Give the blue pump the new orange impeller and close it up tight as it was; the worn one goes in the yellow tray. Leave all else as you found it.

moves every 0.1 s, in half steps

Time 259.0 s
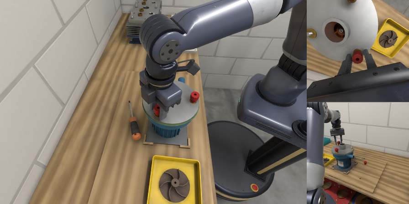C552 R503600313500600500569500427035e580522344

R501498502500382500500
R503498500501380502500
R501498502501378502500
R501498502500380500500
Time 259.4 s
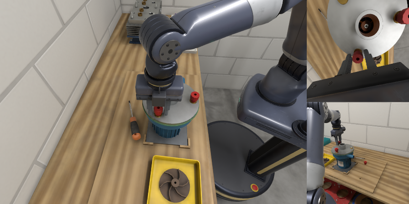C552 R503600313500600500600500508035e580521344

R503498503500380500500
R504498502501380502500
R503498500501380502500
R501500502502398499465
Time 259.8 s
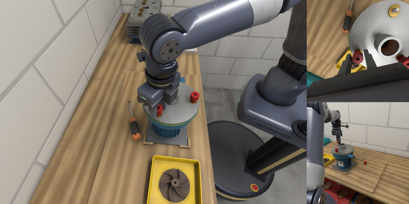C552 R503600313500600500565500576035e580521344

R501500502500478500500
R501498502498566501500
R503498500498612501500
R502498499498620501500
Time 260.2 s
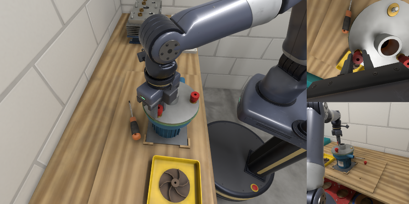C552 R503600314500600500575500566026e580521344

R502498499498624501500
R502498499498620501500
R502498499498618501500
R502498499498620501500
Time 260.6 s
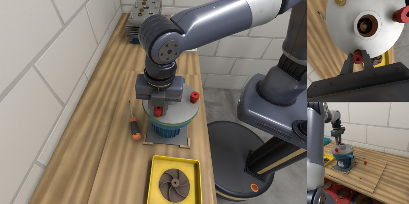C552 R503600314500600501598500481026e580522344

R502498499498620501500
R502498499497620503500
R500498500497622503500
R500498500498620501500
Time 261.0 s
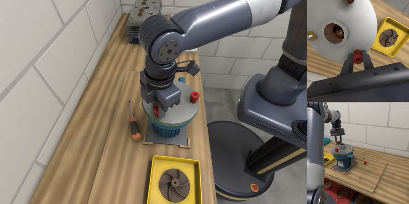C552 R503601314501600500547500412026e580522344

R500498500498620501500
R500498500500620503500
R500498500500620503500
R500498500500620503500
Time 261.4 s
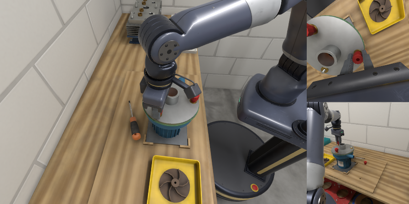C552 R503601313501600500470501405026e580522344

R500498500500618503500
R500498500500622503500
R500498500500620503500
R501498502500622503500
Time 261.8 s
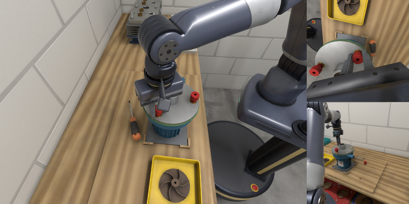C552 R503601313501600500403501474026e580522344

R501498502500620503500
R501498502500620503500
R501498502500622503500
R501498502500612503500
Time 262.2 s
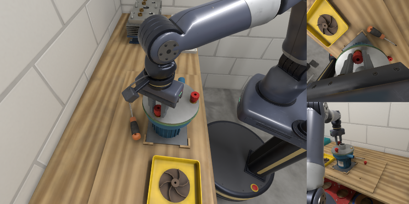C552 R503601313501600500420501559026e580522344

R501498502500570503500
R501498502500528503500
hold
hold
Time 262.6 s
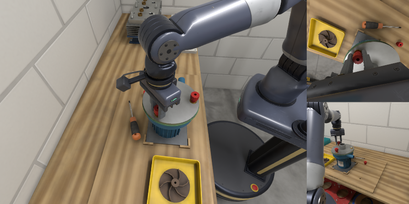C552 R503601313501600500442501582026e580522344

R503498500501450502510
R503498500501400502509
R501498502501380502500
R501498502501378502500
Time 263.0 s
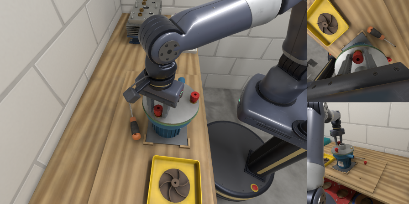C552 R503601313500600500407500537035e580522344

R501498502501378502500
R503498500500380500500
R503498500500382500500
R501500502500380500500
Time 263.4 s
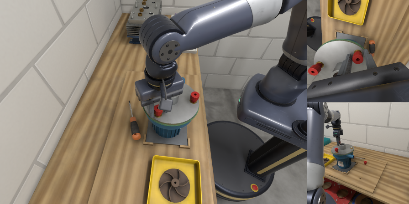C552 R503601313500600500413500451035e580521344

R501498502500378500500
R501498502500378500500
R501498502501378502500
R501498502501378502500
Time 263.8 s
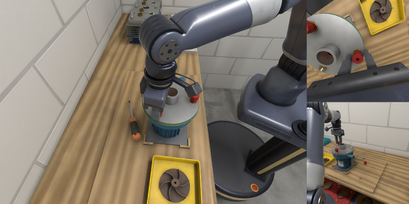C552 R503601313500600500486500401035e580521344

R503498500503380500500
R503500500502378499500
R503500500502380499500
R501498502500382500500
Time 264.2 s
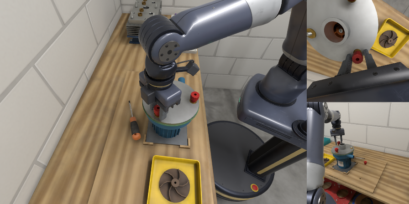C552 R503601313500600500568500427035e580522344

R501498502501380502500
R501498502501378502500
R503498500500378500500
R504498502500378500500
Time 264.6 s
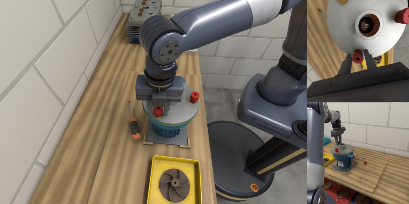C552 R503601313500600500600500496035e580522344

R503498503501378502500
R501498502501378502500
R501498502502380499500
R503500500502394499465
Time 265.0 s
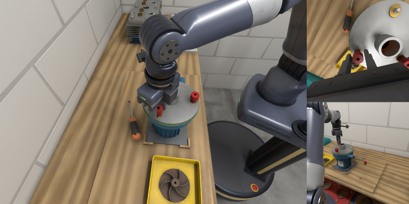C552 R503601313500600500556500583035e580522344

R501498502500480500500
R503498500498570501500
R502498499498612501500
R502498499498618501500
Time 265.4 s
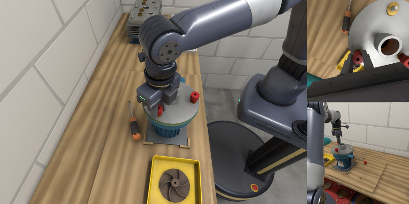C552 R503601314500600500576500565026e580522344

R502498499498620501500
R502498499498622501500
R500498500498620501500
R500498500498620501500
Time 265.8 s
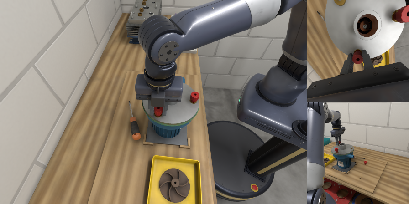C552 R503601314501600501600499492026e580522344

R500498500498620501500
R500498500500620503500
R500498500500620503500
R500498500500622503500
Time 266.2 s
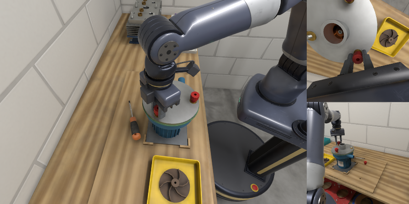C552 R503601314501600500556500417026e579522344

R500498500500620503500
R500498500500622503500
R500498500500618503500
R500498500500620503500
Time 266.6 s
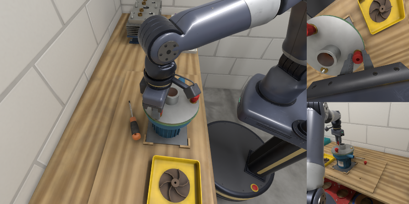C552 R503601313501600500460500409026e580522344

R500498500500620503500
R500498500500620503500
R500498500500618503500
R500498500500620503500
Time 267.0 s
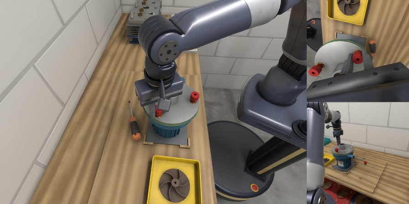C552 R503601313501600500403501474026e580522344

R500498500500620503500
R500498500500620503500
R501498502500622503500
R501498502500612503500
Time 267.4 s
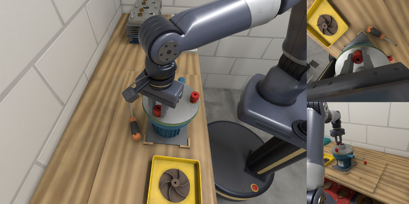C552 R503601313501600500413501550026e580522344

R501498502500570503500
R500498500501524502500
hold
hold
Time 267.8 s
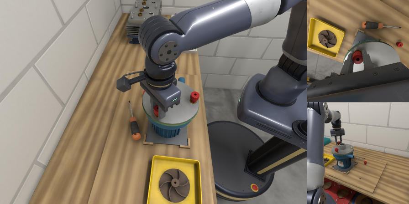C552 R503601313501600500442500581026e580522344

R501498502501450502510
R501498502501400502500
R501498502501382502500
R503498500501382502500
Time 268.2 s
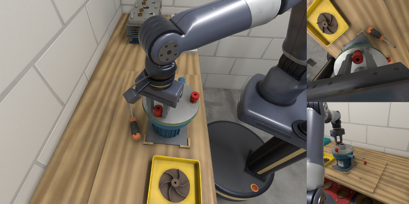C552 R503601313500600500406500535036e580522344

R503498500501382502500
R501498502500380500500
R503498503500380500500
R503500503500380500500
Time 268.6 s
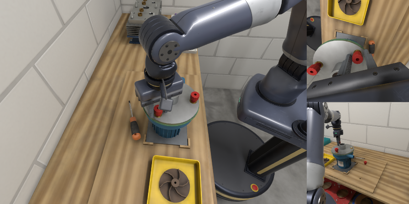C552 R503601313500600500414500449036e580521344

R503498500503380500500
R503498500503380500500
R503498500500380500500
R503498503500382500500
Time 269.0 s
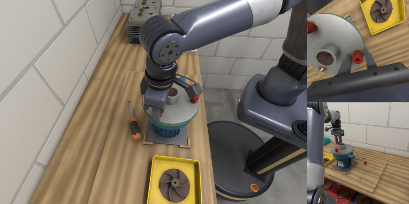C552 R503601313500600500486500401036e580521344

R501498502500382500500
R501500502503382500500
R501500502503380500500
R503498500500380500500
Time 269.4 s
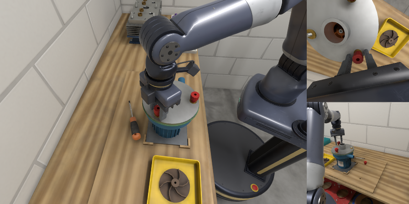C552 R503601314500600500559500419036e580522344

R503498500500378500500
R503498503501378502500
R503498503501380502500
R501498502502378499500
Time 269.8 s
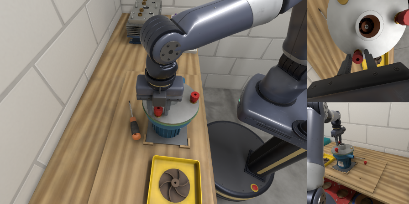C552 R503601314499600500600501508036e580521344

R503498500502382499500
R503500500500396500464
R503498500498478501500
R501498502500568500500
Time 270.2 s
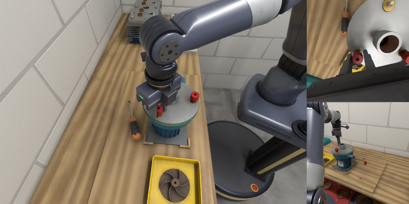C552 R503601313500600500575500566030e580521344

R503498503500612500500
R503498503500620500500
R503498503500620500500
R503498503498618501500
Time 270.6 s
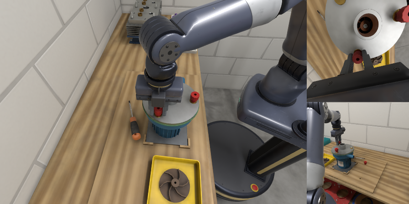C552 R503601313500600500600500493025e580522344

R503498503498622501500
R503498503498622501500
R504498502498618501500
R504498502498620501500
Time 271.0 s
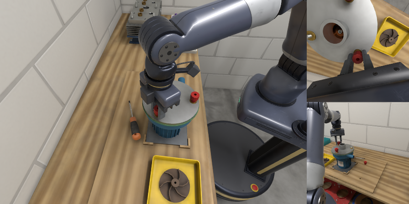C552 R503601313500600501547500411025e580522344

R504498502498620501500
R504498502498620501500
R504498502498622501500
R504498502498618501500
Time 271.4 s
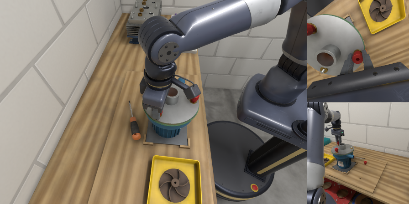C552 R503601314500600501470501404025e580522344

R504498502498604501500
R503498500498590501500
R503498500498580501500
R503498500500580503500
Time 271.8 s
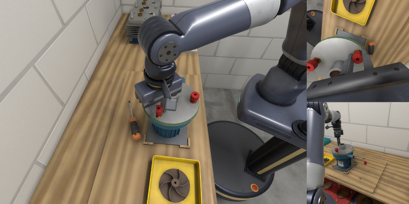C552 R503601314501600501410501456025e580522344

R503498500500580503500
R503498500500580503500
R503498500500580503500
R503498500498580504500
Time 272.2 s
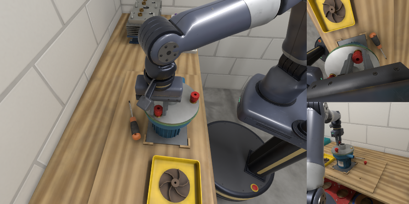C552 R503601314501600501400501507025e580522344

R503498500500580503500
R503498500498578501500
R503498500500494500500
R501498502500462500500
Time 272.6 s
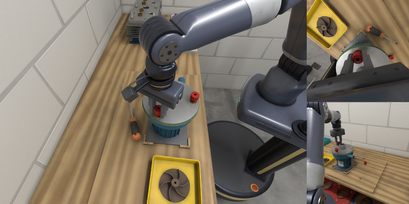C552 R503601314500600500412500547025e580522344

hold
hold
hold
R503498500500498500510
hold
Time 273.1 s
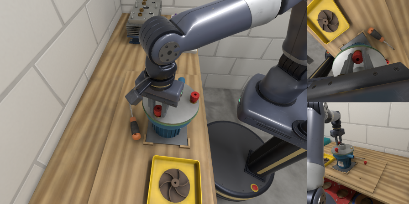C552 R503601314500600500408500540028e580522344

hold
hold
R503498503
R503480503
R503458503500498500503
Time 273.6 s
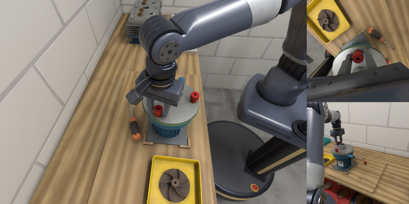C552 R503600314500600500408500539035e580521344

R498446520500482500500
R492448543500462500500
R485466570500446500500
R480484592500436500500
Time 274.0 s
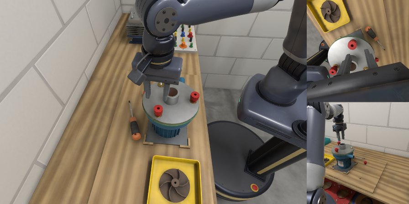C552 R501590322500600500401500515038e581519348

R478496602500434500500
R478498605501434502500
R479498603503434500500
R479500603502434499500
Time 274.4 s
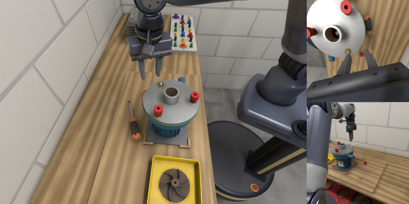C552 R496589344500600500406500467038e580519357

R478504605500430500500
R478508602500428500500
R483530585501422502500
R487562568503414500500
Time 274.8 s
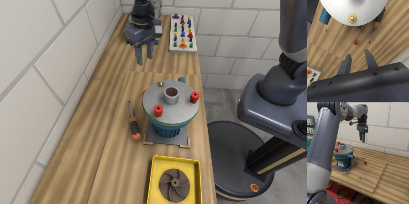C552 R491593365500600500436500423038e576522365

R494584539503420500500
R497596518500428500500
R501600504500440500500
R503602500501454502500
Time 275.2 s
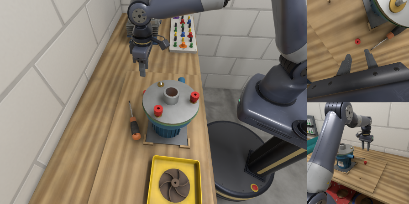C552 R490613370501600500485500401038e570527368

R503596500501472502500
R503590500
R501574502
R503552500
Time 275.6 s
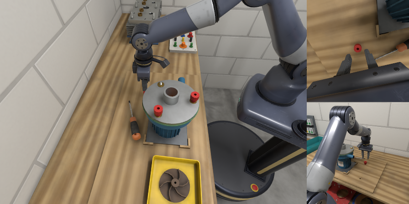C552 R490633370500600500498500400038e565533368

R503526500
hold
hold
hold
hold
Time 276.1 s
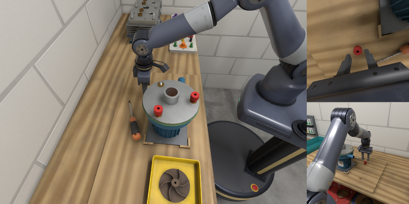C552 R490636370500600501497501400038e563534368

R503518500
R504538502
R506544500
R506536500
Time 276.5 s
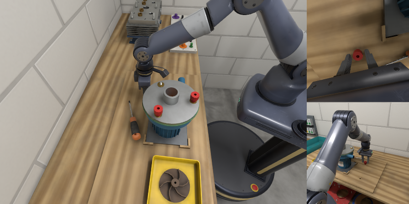C552 R491644370500600501497501400038e561537368

R503520500
hold
hold
R503498500500500500462
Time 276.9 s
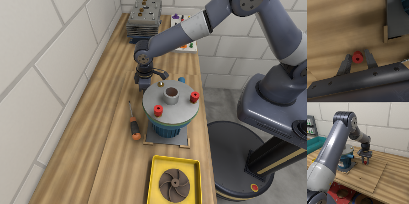C552 R491646370500600501497501400036e560538368

R503498500
hold
hold
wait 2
R501474502
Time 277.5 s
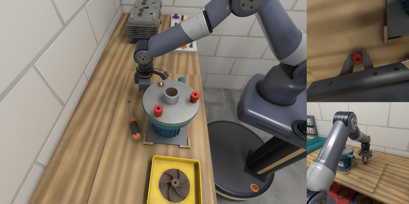C552 R491646370500600501497501400025e560538368

R501450502498494501500
R504430502500470500500
R504422502500442500500
R503416500500420500500
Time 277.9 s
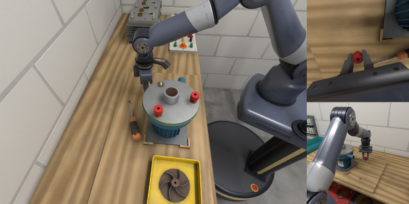C552 R491635370500600500512500401025e565532368

R503414500500410500500
R503414500502410499500
R503416500502410499500
R503416500500408500500
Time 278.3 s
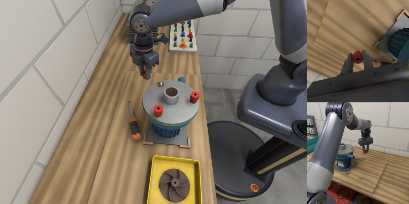C552 R491615370500600500576500435025e571526367

R504418499500408500500
R507422496500408500500
R509430489500410500500
R515440480500410500500
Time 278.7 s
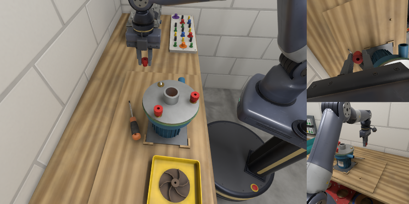C552 R492598369500600500600500498025e575522367

R523454468502410499500
R531468456501408502500
R538480445500406500500
R542490438500408500500
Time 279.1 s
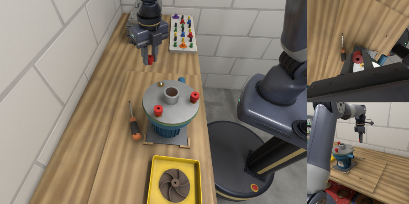C552 R497591360500600500578500562025e581518363

R541498434500410500500
R540504438500414500500
R534510448500420500500
R522518471500440500500
